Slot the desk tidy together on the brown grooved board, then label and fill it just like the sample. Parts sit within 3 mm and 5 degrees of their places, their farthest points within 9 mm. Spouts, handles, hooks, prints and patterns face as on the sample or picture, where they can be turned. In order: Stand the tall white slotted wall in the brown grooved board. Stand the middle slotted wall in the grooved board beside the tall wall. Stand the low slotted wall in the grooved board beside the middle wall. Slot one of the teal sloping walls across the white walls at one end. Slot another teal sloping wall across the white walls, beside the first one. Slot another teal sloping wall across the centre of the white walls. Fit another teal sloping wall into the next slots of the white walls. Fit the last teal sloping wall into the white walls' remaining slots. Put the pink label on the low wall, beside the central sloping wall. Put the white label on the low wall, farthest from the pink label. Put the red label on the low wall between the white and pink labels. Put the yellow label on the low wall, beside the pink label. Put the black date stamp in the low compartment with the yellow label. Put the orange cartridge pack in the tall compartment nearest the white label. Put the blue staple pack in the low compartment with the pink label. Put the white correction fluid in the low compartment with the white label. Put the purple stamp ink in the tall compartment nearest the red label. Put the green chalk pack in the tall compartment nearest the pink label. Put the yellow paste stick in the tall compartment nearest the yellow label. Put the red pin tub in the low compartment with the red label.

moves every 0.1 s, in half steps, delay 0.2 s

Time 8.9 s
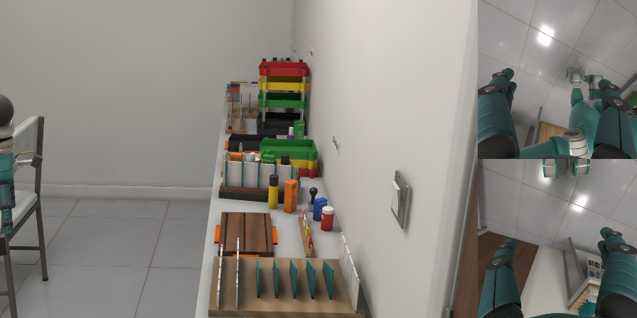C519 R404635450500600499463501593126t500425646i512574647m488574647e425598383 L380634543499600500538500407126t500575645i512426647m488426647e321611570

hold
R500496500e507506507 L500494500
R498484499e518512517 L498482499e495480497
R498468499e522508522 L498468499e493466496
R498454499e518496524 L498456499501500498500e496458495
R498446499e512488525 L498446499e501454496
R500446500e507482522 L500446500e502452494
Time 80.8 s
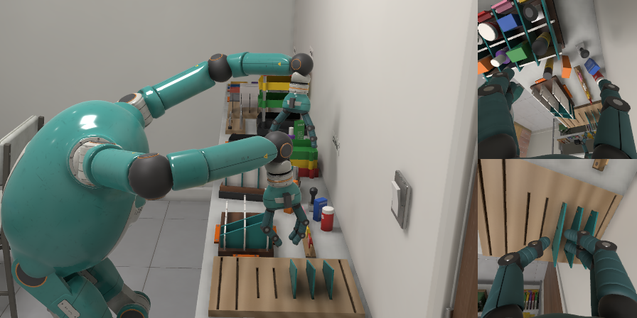C519 R535658565514599503597486521022t500480646i512519646m488519647e460605529 L548636697491598485586500449126t500575645i512426647m488426646e490589743

R508530474500524500500
R503534488500514500500
R501530496
R500518500
hold
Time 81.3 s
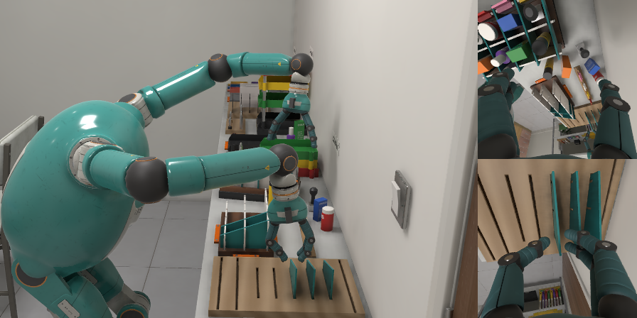C519 R537663557515599499599485499022t500480646i512519646m488519647e460607529 L548636697491598485586500449126t500575645i512426647m488426646e490589743

hold
hold
R500506500
R500514500
R499522502e498500499
R497524501501500498500e497500498
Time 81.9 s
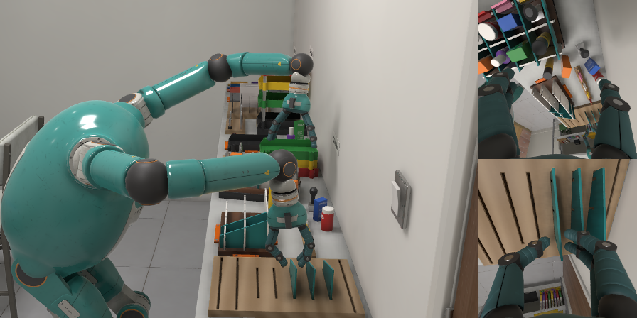C519 R537666557515599499599485499022t500480646i512519646m488519647e460608529 L548636697491598485586500449126t500575645i512426647m488426646e490589743

R499520502e497502498
R498518499e497504498
R500508500
hold
hold
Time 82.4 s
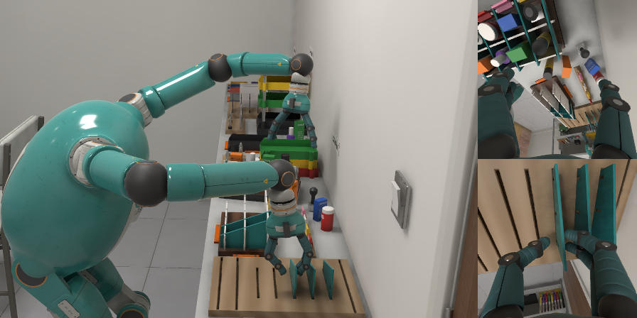C519 R537672558515599500599485499022t500480646i512519646m488519647e459608528 L548636697491598485586500449126t500575645i512426647m488426646e490589743

Rt500505500i500496500m500495500
hold
Rt500505500i500496500m500494500
Rt500505500i500495500m500494500
Rt500505500m500494500
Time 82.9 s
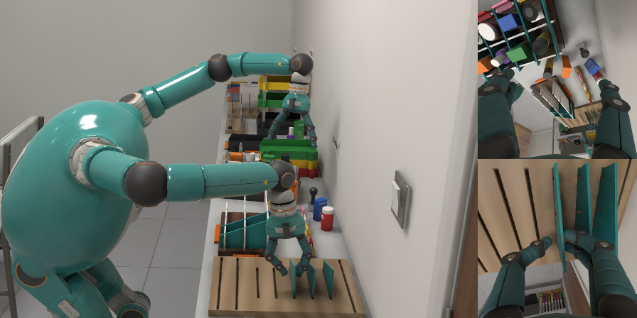C519 R537672558515599500599485499015t500484646i512516646m488515647e459608528 L548636697491598485586500449126t500575645i512426647m488426646e490589743

Rt500505500i500496500m500494500
Rt500505500i500495500m500499499
Rt500505500i500495500m500500499
R500500500t500501500i500499500m500497499
R503496499499500504500t500505497i500495498m500492498
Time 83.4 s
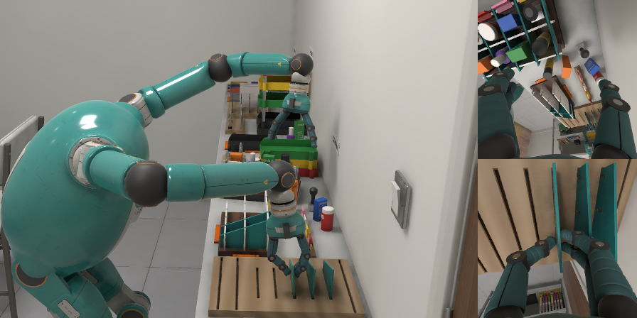C519 R537672558516599500599484499004t500491646i512511647m488511647e459608528 L548636697491598485586500449126t500575645i512426647m488426646e490589743

R507492500500500507500t500513492i500489494m500485494
R509488501501498510500t500521487i500482491m500480491
R509488501501500510500m500481491
Rt500521488
R503498499
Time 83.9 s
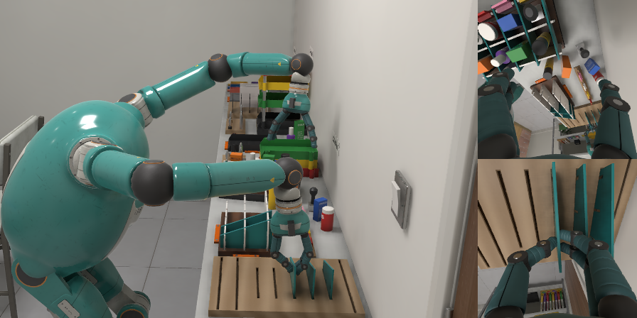C519 R538670558509600500600491500000t500493644i512509646m488508646e464609531 L548636697491598485586500449126t500575645i512426647m488426646e490589743

Rm500481491
hold
R500498500
R499488502
R499474502500498500500
R499458509503488499500
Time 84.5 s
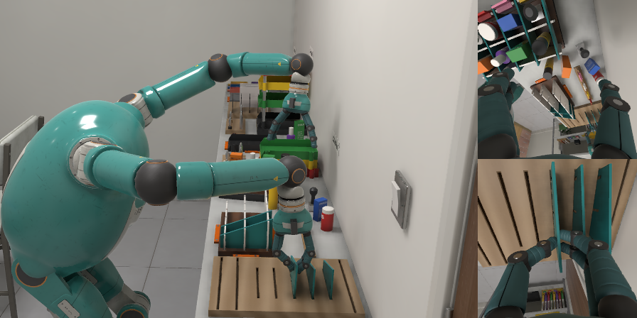C519 R538668558508600500600492499000t500494644i512509646m488508646e464608531 L548636697491598485586500449126t500575645i512426647m488426646e490589743

R497448515503480499500
R495442521503472499500
R494438527503466502500
R493446536505464503500
R492458545506464502500
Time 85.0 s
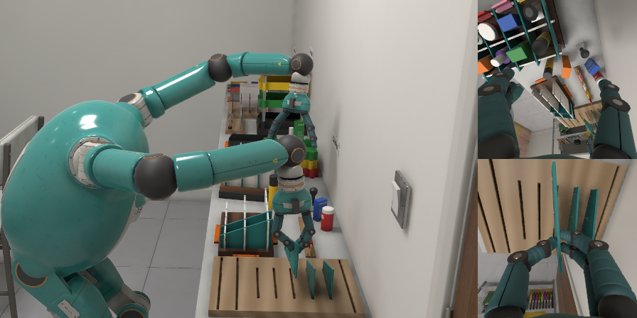C519 R537654562508600504598492520000t500494644i512509646m488508646e464605532 L548636697491598485586500449126t500575645i512426647m488426646e490589743

R489470555506464502500e513486513
R488478562503464502500
R487488566503464502500
R486494570505464503500
R485494572505464503500
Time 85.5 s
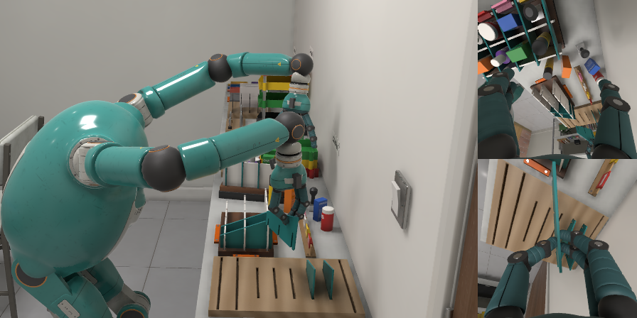C519 R534647578503599510585492551000t500494644i512509646m488508646e468602536 L548636697491598485586500449126t500575645i512426647m488426646e490589743

R485494572505464503500
R485494572504466505500
R485494572504466505500
R485494572505464503500t500520489m500480490e532492536
R485494572505464503500
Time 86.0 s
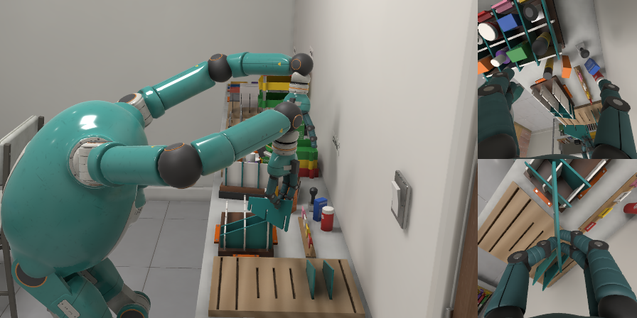C519 R531645595496599514567492574000t500494644i512509646m488508646e475603541 L548636697491598485586500449126t500575645i512426647m488426646e490589743

R484494571502464504500
R485494572502464504500
R487494573502464504500
R485494572501464506500
R485494572501464506500
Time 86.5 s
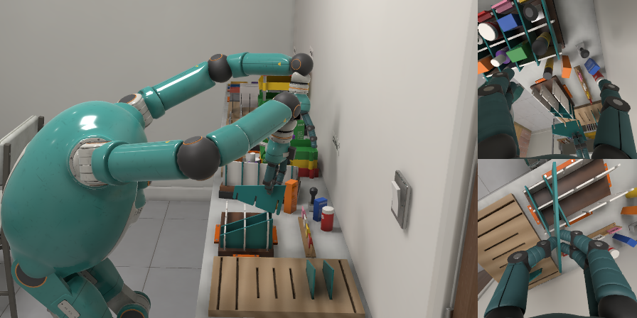C519 R526643615488598514538492592000t500493644i512509646m488508646e484602552 L548636697491598485586500449126t500575645i512426647m488426646e490589743

R484496571502466504500
R486498563502470504500e523496552
R490504551501474503500
R493514532501484503500
R497522512
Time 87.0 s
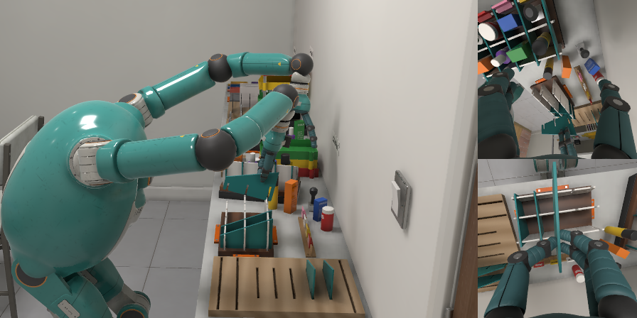C519 R522642635480598509505492600000t500493644i512509646m488508646e493602569 L548635697491598485586500449126t500575645i512426647m488426646e489588743

R501514503
hold
hold
hold
R499502497501498498500
R501506496502496497500
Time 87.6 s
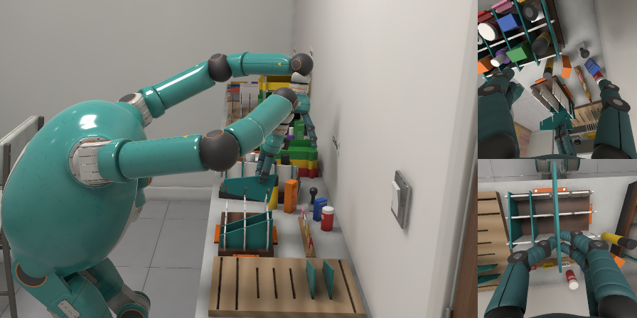C519 R522645636479597509503492600000t500493644i512509646m488508646e494604570 L548636697491598485586500449126t500575645i512426647m488426646e490588743

R503508495504496498500
R504510498
R501510498
R500512500
R500512500
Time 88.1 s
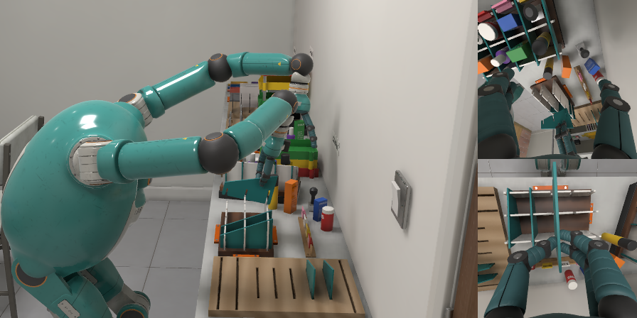C519 R522647636480597510501490599000t500493644i512509646m488508646e494605569 L548636697491598485586500449126t500575645i512426647m488426646e490588743

R500512500
R500510500
hold
Rt500519489i500485493m500480489
hold
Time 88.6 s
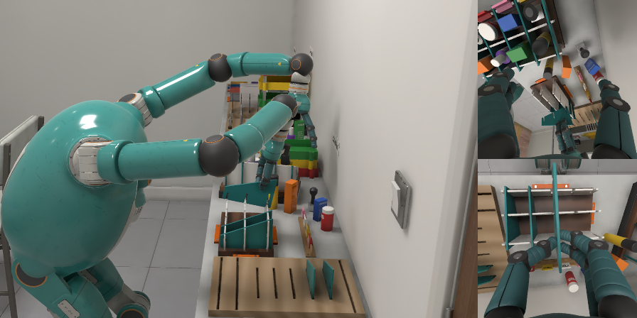C519 R522650636480597510500490599000t500493644i512509646m488508646e494607568 L548636697491598485586500449126t500575645i512426647m488426646e490589743

hold
R500508500
R500514500
R498516499498500499500
R497516501499500494500
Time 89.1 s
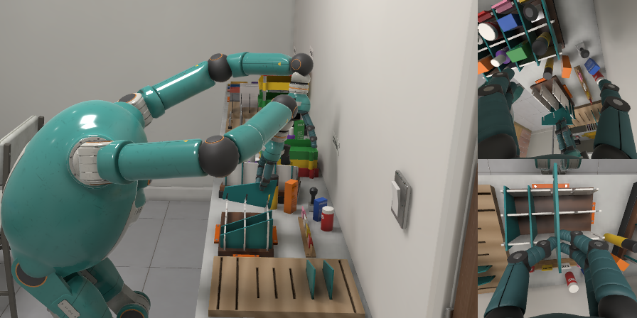C519 R522651636480597510500490599000t500493644i512509646m488508646e494608568 L548636697491598485586500449126t500575645i512426647m488426646e490589743

R493518500500500486500
R486520500502500479500
R483520500501500477500e486492471
R486520500498500477500e487492477
R491520499500500486500
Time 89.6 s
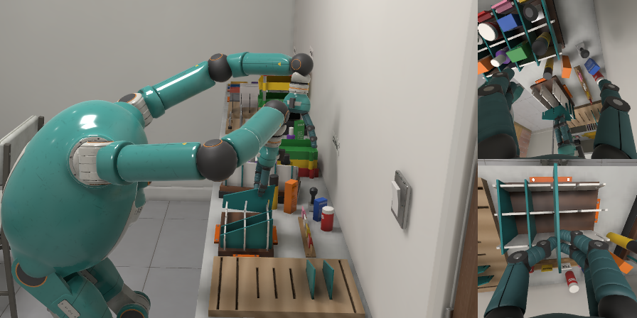C519 R520656636492599510499490599000t500493644i512509646m488508646e492608563 L548636697491598485586500449126t500575645i512426647m488426646e490589743

R497522501
R501524498500500500500
R500524500
R500524500
R501524498
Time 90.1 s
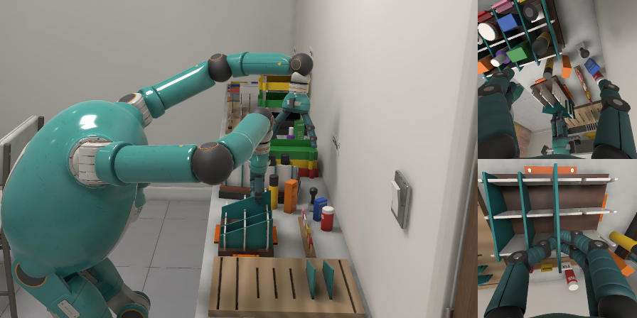C519 R519661636500599510498490599000t500493644i512509646m488508646e491609561 L548636697491598485586500449126t500575645i512426647m488426646e490589743

R500524500
R500524500
R500524500
R500522500
R500518500
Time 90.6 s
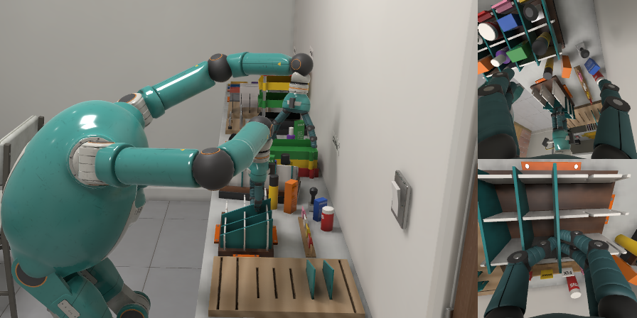C519 R519667636500600510498490599000t500493644i512509646m488508646e491613560 L548636697491598485586500449126t500575645i512426647m488426646e490589743

R500516500
R500518500
R498522499
R498522499t500520489i500484493m500482492
hold
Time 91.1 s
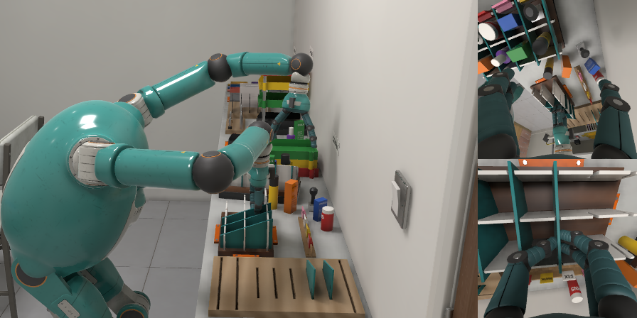C519 R519670636501599510498490599000t500494644i512509646m488508646e491614560 L548635697491598485586500449126t500575645i512426647m488426646e490589743

hold
hold
R500510500t500510495i500491496m500490496
R500502500t500499500i500499500m500499500
Rt500498500i500501500m500501500
R499500502t500498500i500502500m500503500
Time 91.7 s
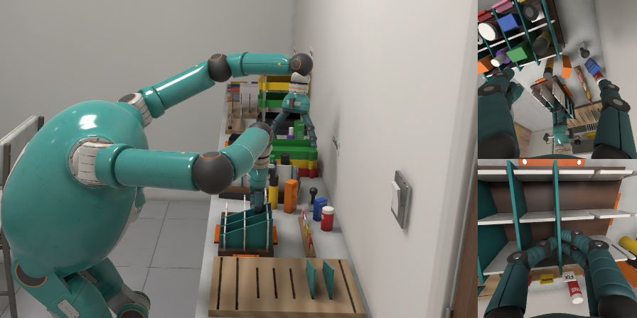C519 R519670635500599510498490599000t500493644i512510646m488509646e491614560 L548636697491598485586500449126t500575645i512426647m488426646e490589743

R500488500t500497500i500504500m500504500
R500472500t500495501i500505500m500505500
R502452497500506500500t500493501e496472499
R505440489500514500500t500494501i500503500m500504500e492466494
R511446473500526500500t500493501i500504500m500505500e485468483
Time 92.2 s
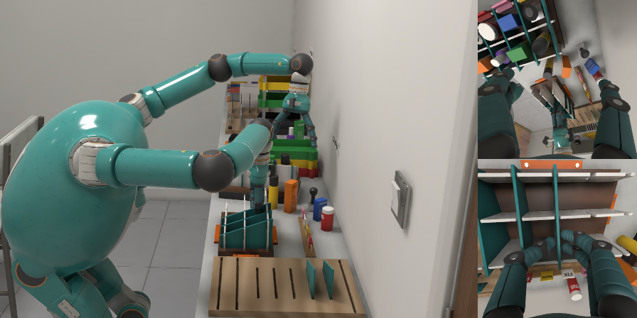C519 R519665635500600510500490600010t500487644i512515646m488514647e491611560 L548636697491598485586500449126t500575645i512426647m488426646e490589743

R516464455500534500500
R521478444501536498500
R524490436503538499500
R525496430502538501500t500499500
R526500429500538500500
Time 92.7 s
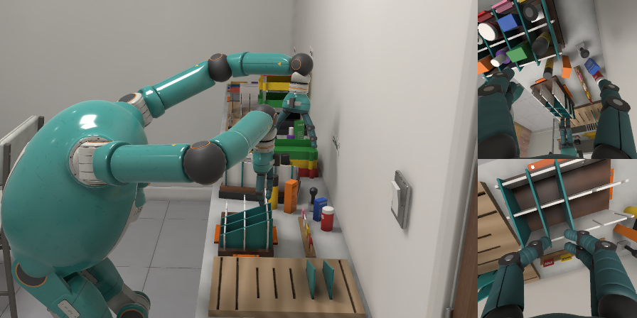C519 R524655623504599510530489595021t500480645i512518646m488519647e485606552 L548636697491598485586500449126t500575645i512426647m488426646e490588743

R526502429500538500500
R526500429500538500500
R526500429501538498500e470490470
R525500427501538498500e470494470
R525498427501538498500e477498477
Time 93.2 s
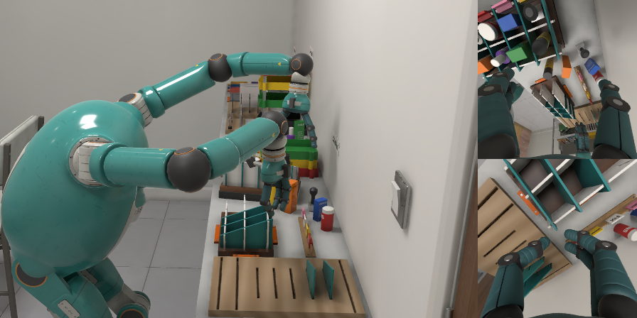C519 R530655605507599509558488580022t500480645i512519646m488519647e479606544 L548636697491598485586500449126t500575645i512426647m488426646e490588743

R526498429500538500500
R526502429500536500500
R526500429499538497500
R526500429499538497500
R525500430500538500500
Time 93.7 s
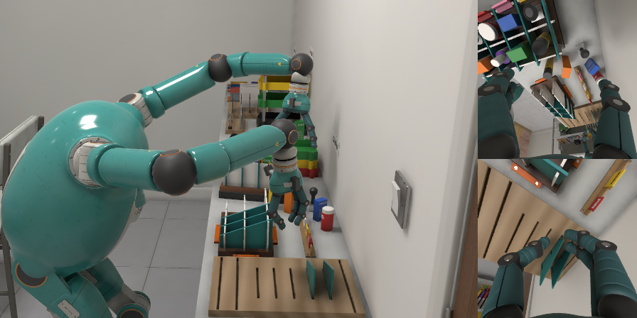C519 R537655586511599507583487555022t500480645i512519646m488519647e472606538 L548636697491598485586500449126t500575645i512426647m488426646e490589743

R525500430500538500500
R525502430499538497500
R526506433499538497500e493498496
R522512438498536499500e497500498
R516528455498530499500e499508497
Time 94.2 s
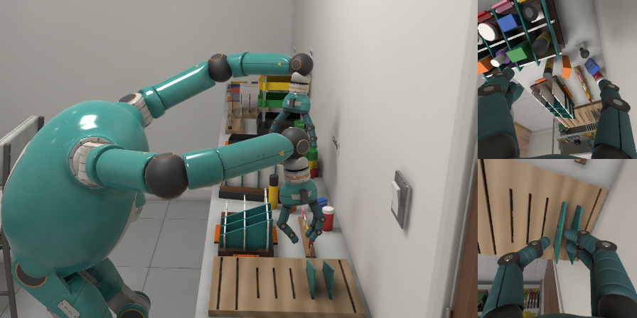C519 R544656566514599503597486521022t500480645i512519646m488519647e469606535 L548636697491598485586500449126t500575645i512426647m488426646e490589743

R511544473499524497500e496510495
R506542487501514498500e498510496
R501532496
R500518500
R499506502
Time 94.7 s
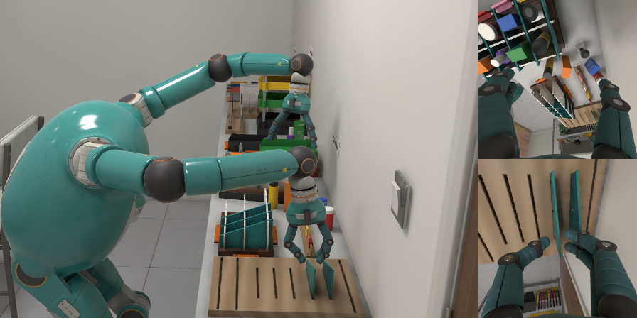C519 R548664557515599500599485500022t500480645i512519646m488519647e468608534 L548636697491598485586500449126t500575645i512426647m488426646e490589743

hold
hold
R500506500
R500514500
R500522500
